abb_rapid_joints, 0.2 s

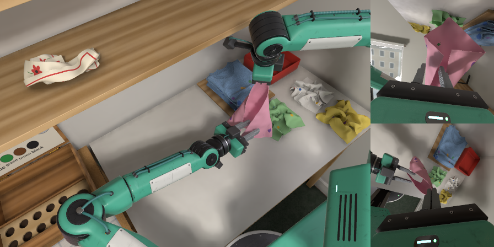R joints 142 30 -103 100 119 -109 -159, 488 -165 397, 18 -30 -94, 65 -68 34, 1. L joints 103 29 -107 121 121 5 -26, 457 -134 205, 5 -98 -18, 100 5 0, 35. Torso joints 474. Base. Camera 134 279 938, 52 -26 -81, -53 -84 -7
T_ROB_R: MoveAbsJ [142.0,30.2,-103.3,100.2,118.5,-108.5,-159.1], vmax, fine, tool0;
T_ROB_R: g_MoveTo 1.3;
T_ROB_L: MoveAbsJ [103.4,29.3,-106.7,121.0,121.1,4.7,-25.9], vmax, fine, tool0;
T_ROB_L: g_MoveTo 35.0;
Set_torso [473.9];
Set_base [0.0,0.0,0.0];

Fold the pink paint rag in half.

T_ROB_R: g_MoveTo 0.0;
